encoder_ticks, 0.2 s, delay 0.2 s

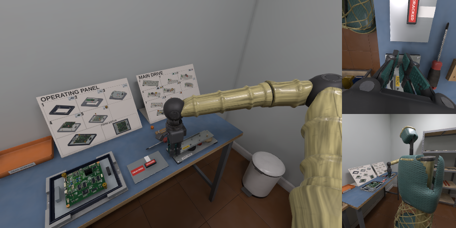R joints 109 55 68 127 95 79 -19, 581 -204 54, 0 0 -100, 100 -3 0, 13. Torso joints 590. Base. Head -20 35. Camera 133 -30 605, 77 -27 -58, -33 -94 0
3286,2679,2819,3496,3124,2942,1833,13,590,0,0,2048,1826,2452

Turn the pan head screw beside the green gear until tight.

3277,2692,2830,3509,3121,2952,1295,13,591,0,0,2048,1826,2452
